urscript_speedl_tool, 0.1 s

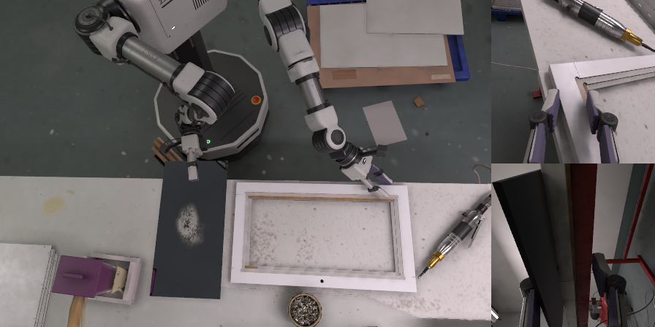R -274 1075 329, 14 -1 -99, 1 100 -1, 46. L 272 1028 271, 70 53 -47, -39 -26 -88, 33. Camera 1055, -10 94 32, 99 11 0

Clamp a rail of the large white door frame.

speedl(in_tool([-0.010, -0.032, -0.048, 0.03, 0.02, 0.00]), a=5) # right
rq_move(140) # right
speedl(in_tool([0.000, 0.000, 0.000, 0.00, 0.00, 0.00]), a=5) # left
rq_move(197) # left
